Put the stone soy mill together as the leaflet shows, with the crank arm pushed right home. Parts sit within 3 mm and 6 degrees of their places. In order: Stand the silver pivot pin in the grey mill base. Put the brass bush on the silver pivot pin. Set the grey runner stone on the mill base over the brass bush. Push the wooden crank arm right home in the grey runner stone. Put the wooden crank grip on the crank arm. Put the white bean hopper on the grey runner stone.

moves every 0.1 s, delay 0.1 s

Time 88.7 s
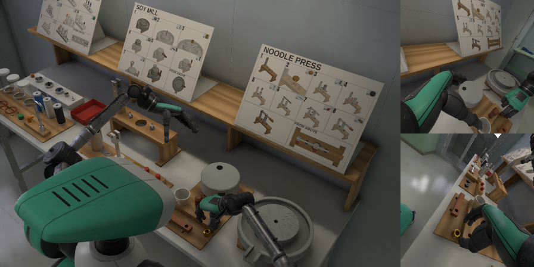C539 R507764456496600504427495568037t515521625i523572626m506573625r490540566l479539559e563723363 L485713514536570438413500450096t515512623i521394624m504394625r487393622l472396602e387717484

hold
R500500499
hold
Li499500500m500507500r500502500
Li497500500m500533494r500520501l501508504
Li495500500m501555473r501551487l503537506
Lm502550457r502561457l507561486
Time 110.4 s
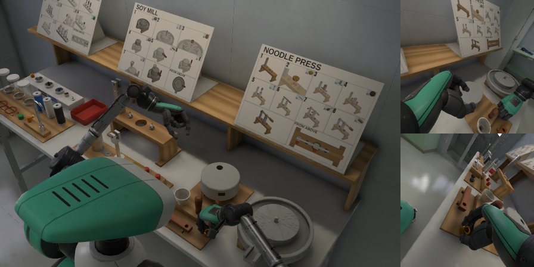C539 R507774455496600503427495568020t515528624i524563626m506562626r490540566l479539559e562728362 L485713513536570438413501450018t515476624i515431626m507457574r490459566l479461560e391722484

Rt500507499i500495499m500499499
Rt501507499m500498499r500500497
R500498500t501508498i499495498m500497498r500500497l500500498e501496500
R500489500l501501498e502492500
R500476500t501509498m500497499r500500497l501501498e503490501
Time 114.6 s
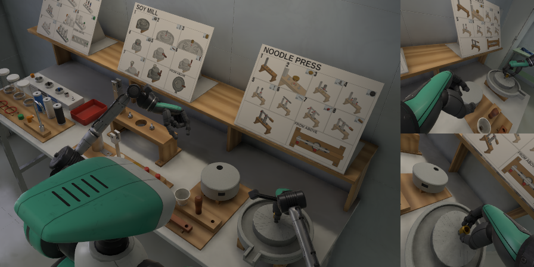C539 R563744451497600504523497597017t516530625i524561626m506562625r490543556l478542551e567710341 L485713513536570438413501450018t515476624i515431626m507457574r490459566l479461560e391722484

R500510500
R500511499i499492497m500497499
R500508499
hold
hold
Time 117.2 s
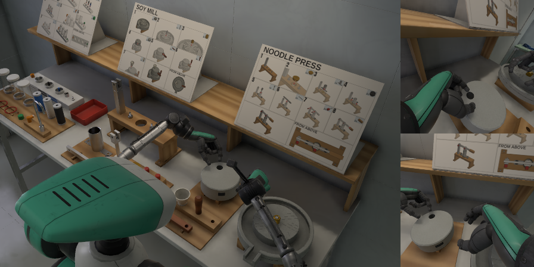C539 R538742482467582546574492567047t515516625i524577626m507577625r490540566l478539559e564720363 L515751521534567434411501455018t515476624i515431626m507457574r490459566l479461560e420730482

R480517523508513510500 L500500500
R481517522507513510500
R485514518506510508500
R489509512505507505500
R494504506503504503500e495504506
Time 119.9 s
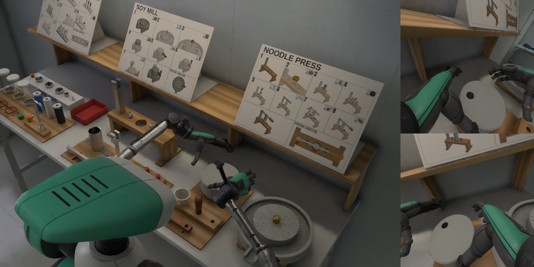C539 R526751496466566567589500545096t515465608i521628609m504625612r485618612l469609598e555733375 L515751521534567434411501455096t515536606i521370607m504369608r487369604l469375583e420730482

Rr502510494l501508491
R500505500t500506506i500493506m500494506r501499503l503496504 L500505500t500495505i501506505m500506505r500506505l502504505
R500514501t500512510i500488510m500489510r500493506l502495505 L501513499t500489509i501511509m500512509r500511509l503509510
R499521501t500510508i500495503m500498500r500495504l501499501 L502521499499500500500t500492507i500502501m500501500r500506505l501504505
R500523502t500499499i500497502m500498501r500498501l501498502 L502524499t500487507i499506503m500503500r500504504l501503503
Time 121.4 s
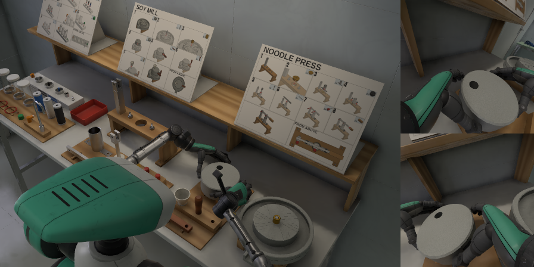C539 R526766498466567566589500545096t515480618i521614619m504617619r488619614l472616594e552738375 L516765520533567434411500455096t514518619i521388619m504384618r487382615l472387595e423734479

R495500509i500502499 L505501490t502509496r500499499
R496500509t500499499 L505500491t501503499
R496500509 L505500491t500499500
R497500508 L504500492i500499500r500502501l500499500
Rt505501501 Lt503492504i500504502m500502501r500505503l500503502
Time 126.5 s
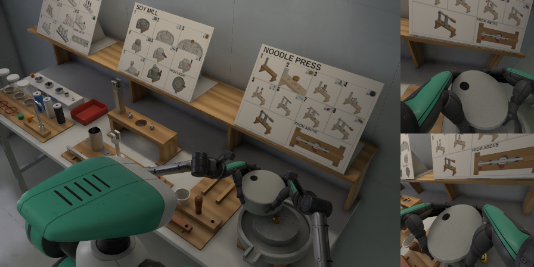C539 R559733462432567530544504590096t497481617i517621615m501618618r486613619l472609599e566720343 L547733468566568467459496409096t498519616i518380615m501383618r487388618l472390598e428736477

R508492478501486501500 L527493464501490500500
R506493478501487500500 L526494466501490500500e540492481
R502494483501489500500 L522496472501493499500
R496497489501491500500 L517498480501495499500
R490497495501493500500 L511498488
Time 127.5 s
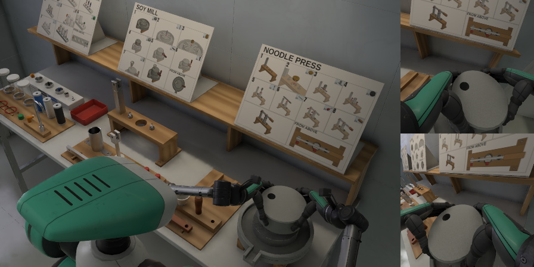C539 R572735449427566516525505597096t496482616i516621615m500618618r485613618l472609599e566720342 L559735451571568481478496402096t497519616i517380615m501383618r487388619l472390598e447735468

R481494503 L501495497499499500500
R480495503500494501500 L499495498499499500500
R480495502500494501500 L499496498499499500500
R481495502 L501497497
R483497501 L503498497
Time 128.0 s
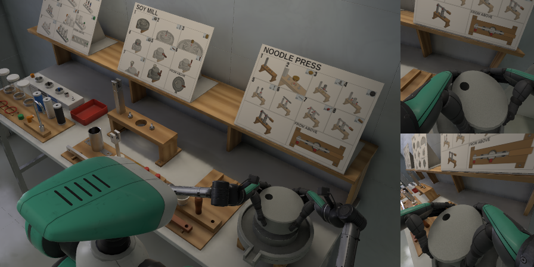C539 R570736449426566513522507597096t497482616i516621615m500618618r485613618l472609599e566721344 L557736451571568482481493402096t497519616i517380615m501383619r487388619l472390598e447736468

R485499501501496500500 L504500497
R485501501 L505502497
R485502501 L505503497
R485502501 L505503497
R485498501 L505499497
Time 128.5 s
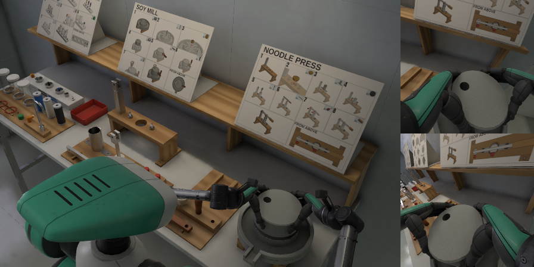C539 R570740449426566512522507597096t496482616i516621615m500618618r485613619l472609599e565722344 L557740451570569482481493402096t497519616i517380615m501383618r487388619l472390598e445738467

hold
hold
R486496500 L505497497
R487500500 L506501497e504497499
R487503501 L506504497
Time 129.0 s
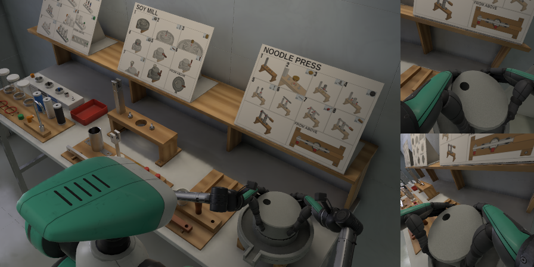C539 R570743449426566512522507597096t497482617i516621615m500618618r486613619l472609599e565723344 L557742451571568482481493402096t497519616i517380615m501383619r487388619l472390598e445739467

R486502501 L505503498
R486502501 L505503497
hold
hold
R490501500t511534508i502480508m502489503r501495502 L501502498t509464508i501519507m501510503r500504501
R496501499t503510504i501494503m501496501r500498501 L495502499t503489504i500506503m500503501r500501501
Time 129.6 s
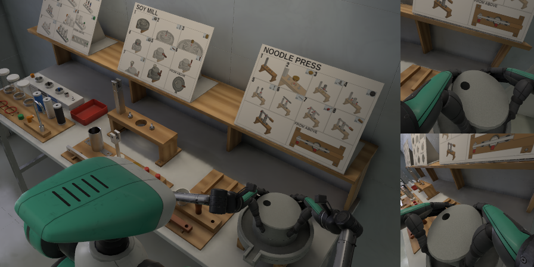C539 R570744449426566512521506598096t499481617i517621615m501618618r486613619l472609599e565724344 L557744451571568482481494402096t500519617i519380615m502383619r488388619l472390598e444739467

R500501498t499499500i499500500m500501500r500501500 L491501500t499501499i499500499m499499499r500499500
R505500497t498499499i499501499m499501499r499502499l500501499 L487500501t497502498i498499499m499498499r500498499l500498499
R510498496t498498498i499502498m499502498r500502498l500502498 L485496503t498505497i499497498m500496498r500497498l500497498
R514494496t499497498i500502498m500503498r500503498l500503497 L485490503t502507497i500494496m501494496r500492494l500493494
R512481497t503493496i501504496m501505496r500508494l500507494 L488478503t508509497i501497498r500491494l499492493e497490508
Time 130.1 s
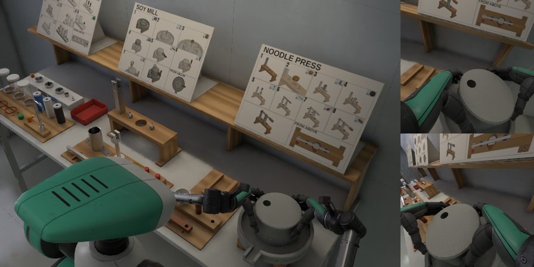C539 R572744448425565510519506598096t499480616i517622614m501619617r486615618l472610598e565724346 L551744452571568481481493402096t500520616i519379614m502381618r488387618l472388597e439741469

R508468498t508492497i502501499m502502498r501508494l500508493 L490465503t510507498i502500500m501498498r500492495l500495495e503484509
R499460497499501498500t511494498i503499501 L485459507500502500500t512504499i502502501l500497497e498484511
R488460495498503495500t511497500i503497503l500503497 L477463512501504500500t510501499i501502501m501500500l500499499e487487514
R471468492497505491500t508499500i502498502m501500501 L466472520501506500500t502500499
R456480491496506488500t505500500 L458481526501509500500t500500499
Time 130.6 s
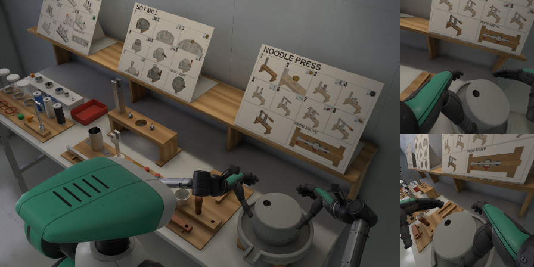C539 R574729447428568511521507598096t510471613i520623613m503623614r487623611l471619590e567718346 L543728455570568480478494403096t515529614i521377613m503377614r488377612l471381590e436735474

R448487490495506487500m501500500 L455487529501510500500
R446488490495506487500e499483477 L454488530501510500500e443496513
R446489490494507487500 L455489530501510500500e442493509
R447489490494507487500 L455488530501510500500e442491504
R448490490495506487500 L455488529501510500500
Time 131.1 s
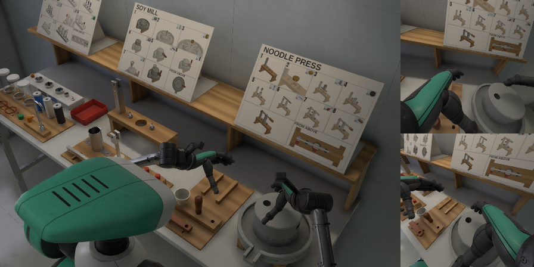C539 R549722441448584512535509593096t515471613i521622614m504623615r487624611l471619590e566710333 L520720470566568470462496408096t515529613i521378613m504377614r488377611l471381590e409733482

R451491491495506488500 L455488530501510500500
R461493493496505490500 L455489530500510501500
R473495495497503493500 L455488530500510501500
R486497497498501497500 L456488529501510500500
L456488528501511500500
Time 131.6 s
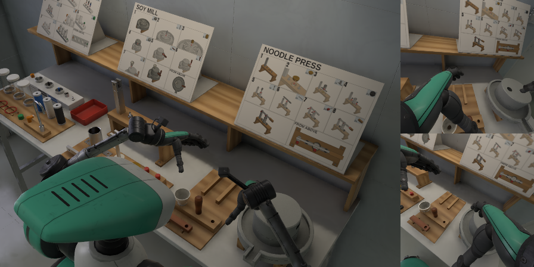C539 R528718437467594510546507588096t515471613i521622614m504623615r487624611l471619590e568706339 L495714485559569459446497416096t515529613i521378613m504377614r488377611l471381590e381727479

L456488528501511500500
L456488529501510500500
L457489528501510500500
L459490526501509500500
L467492521500508501500
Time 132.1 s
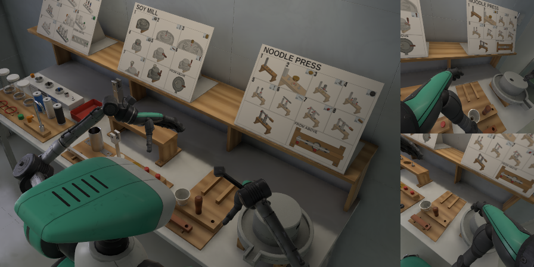C539 R527718436468594509546507588096t515471613i521622614m504623615r487624611l471619590e568705340 L471708500552570451431500427096t515529613i521378613m504377614r488377611l471381590e366720472

L476494515500506501500
L488497507
hold
L500500500
hold
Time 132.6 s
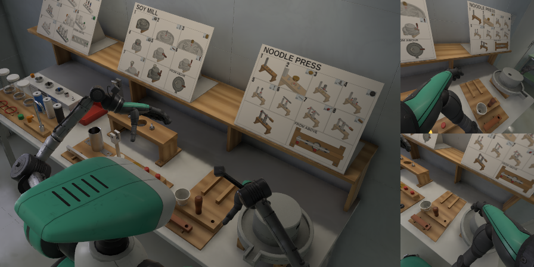C539 R527718436467594509546507588096t515471613i521622614m504623615r487624611l471619590e568705340 L460706507547570447426500433096t515529613i521378613m504377614r488377611l471381590e365719472

hold
hold
Rt500502501i500498502m500499501r500498501
Rt501506505i501493506m501495504r500476506l500493506
Rt501511508i502486510m501489508r500436496l503462517
Rt500514508i502485509m502486509r502426469l506430501
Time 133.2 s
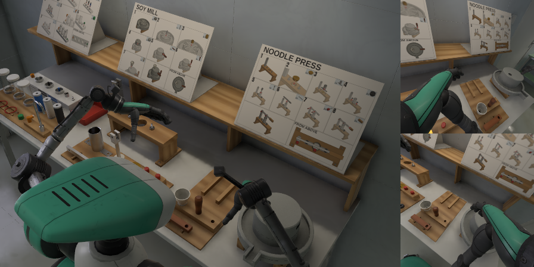C539 R527718436468594509546507588096t515473615i521620616m504621616r487616614l471618591e568705340 L460706507547571447426500433096t515529613i521378613m504377614r488377611l471381590e365719472

Rt500511505i502490505m501489506r503449452l507431468
Rr502480465l505461458
Rr501496486l502492470
Rr500499497l501500491
R498501501t500507501i500497501m500496500r500500495l500501495
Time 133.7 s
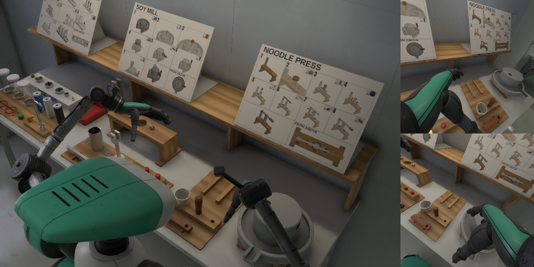C539 R527718436468594509546507588096t515488623i524606624m506607625r490540571l478538565e568705340 L460706507547571447426500433096t515529613i521378613m504377614r488377611l471381590e365719472

R491505504499501498500t500511501i500492501m500491500l500500497
R481511508498502496500t499512501i500489501m500487501
R470518512497504493500t499512500i500488500m500487501
R462524515497505492500t500512500i500489500m500488500
R458525517497505491500t500512500i500489500m500488500
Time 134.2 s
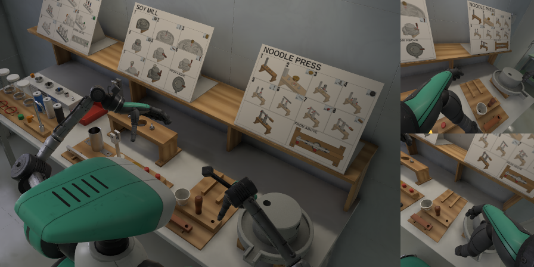C539 R520723439473596507549507587077t515502625i524593626m506594626r490540566l479539560e568706349 L461706507547571447426500433096t515529613i521378613m504377614r488377611l471381590e365719472

R457526518496504490500t500507500i500489500m500488500
R457526518496504490500t500505500i500490500m500490500e480497563
R457526518497505491500t500503500i500495500m500495500e474495560
R460528518497505491500t500503500i500497500m500497500e470496555
R464529519497504492500t500503500e469489547
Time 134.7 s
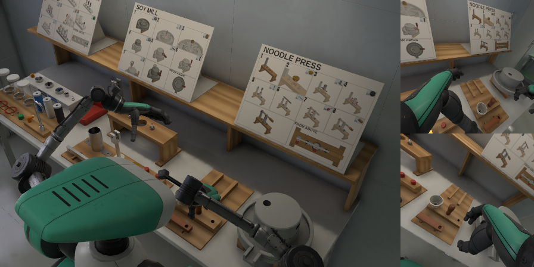C539 R498737448490599503558503582048t515514624i524577626m506577626r490540566l479539559e559705381 L461706507547571447426500433096t515529613i521378613m504377614r488377611l471381590e365719472

R472530520498503494500t500503499i500496499m500497499e473492536
R479531521499502497500t501512498i499493499m500494498r500501498l500500498e477503527
R487532521t500501500i500501500m500501500r500501500l501500500e483511518
R492530520500500500500i500503501r500500501l500500501
R496525517r500500501
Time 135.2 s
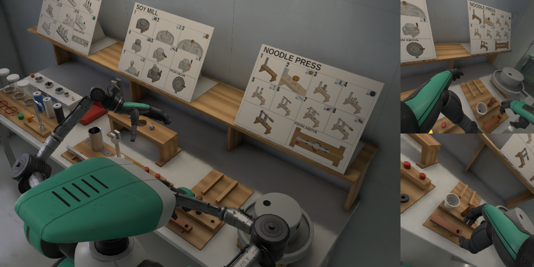C539 R484753459500600499562501579035t515523623i523572625m506572624r490540565l479539558e545705399 L460706507547571447426500433096t515529613i521378613m504377614r488377611l471381590e365719472

R497520513i500501500
R498511507
hold
hold
R501499500
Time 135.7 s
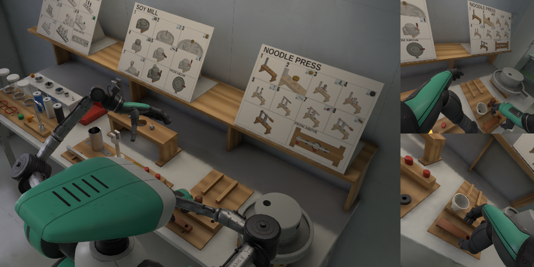C539 R483762465500600499562501579043t515518624i524576626m506576625r490540566l478539560e542709402 L460706507547571447426500433096t515529613i521378613m504377614r488377611l471381590e365719472

R501501500
R501508500
R501515499501500500500
R502519499
R501519500
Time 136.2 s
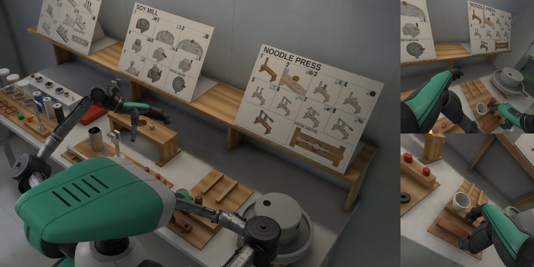C539 R483765465500600500562500579043t515518624i524576626m506576625r490540566l478539560e542711402 L460706507547571447426500433096t515529613i521378613m504377614r488377611l471381590e365719472

R501517500
R500513500e499503500
R500508499
hold
hold
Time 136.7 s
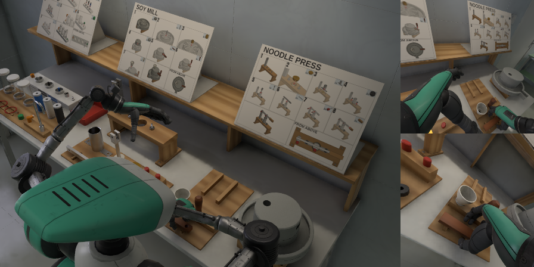C539 R483773465500600501562500579043t515518624i524576626m506576625r490540566l478539560e542714401 L460705507547571447426500433096t515529613i521378613m504377614r488377611l471381590e365719472

Rm501500500
Rt500503500i500497500m501498500
Rt500505500i500495500m500495500
Ri500495500
Rt500504500i500495500m500495500
Rt500504500i500495500m500495500
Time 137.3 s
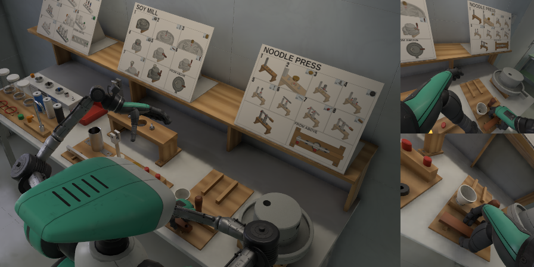C539 R483773465500600500562500579034t515523624i524571626m506571625r490540566l478539560e542714401 L460706507547571447426500433096t515529613i521378613m504377614r488377611l471381590e365719472

Rt500504500i500494500m500495500
Rt500504500i500494500m500495500
Rt500504500i500494500m500495500
Rt500504500i500494500m500495500
Rt500504499i500497499m500499499
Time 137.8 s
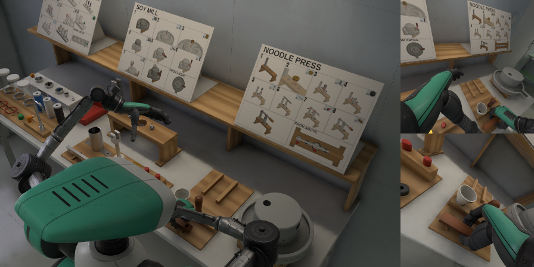C539 R483773465500600500562500579022t515527625i524563626m506564626r490540566l478539560e542714401 L460706507547571447426500433096t515529613i521378613m504377614r488377611l471381590e365719472

Rt501513497i499494498m500496498r500500498l501500498
Rt502521493i498491496m499492496r500500497
Rt503523492i498489496m499490496r500500497l501501497
Rt503523493i498488496m499489496r500500497
R500498500i498487496r500500497l501500498
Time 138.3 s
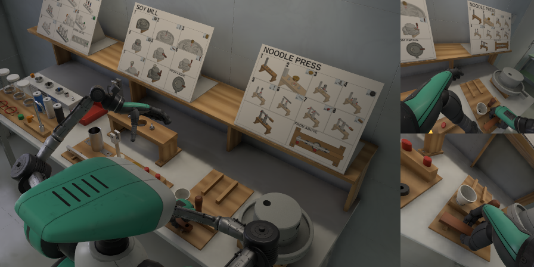C539 R483773465500600500562500579019t515529624i524563625m506564625r490540563l479540557e542714401 L460706507547571447426500433096t515529613i521378613m504377614r488377611l471381590e365719472

R500490500r500500497l500500498
R501480500r500500497l500500498
R503471499
R507466496r500501497l500501498
R516462493e513480489
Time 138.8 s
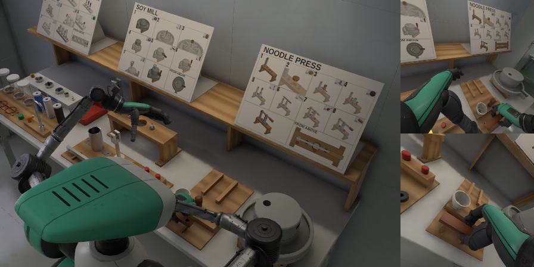C539 R484764464500600501562500579019t515529624i524562626m506563625r490540559l479540554e543711401 L460706507547571447426500433096t515529613i521378613m504377614r488377611l471381590e365719472

R524459490e518478483
R528456488r500501498l500501498e520479479
R529457487e520482476
R532460487e519482473
R536464486r499502499
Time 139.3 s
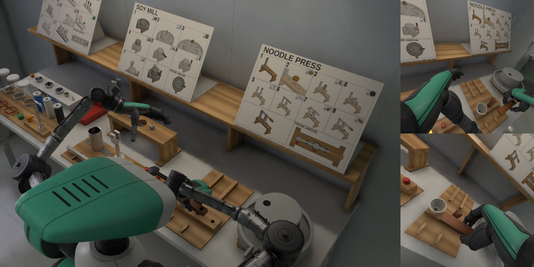C539 R498742459500600501562500579019t515529624i524562626m506563625r490542556l478542551e552701392 L461706507547570447426500433096t515529613i521378613m504377614r488377611l471381590e365719472

R540472483
R544478482501501500500
R547485481501501501500
R549491480
R549497480500501501500e513504451
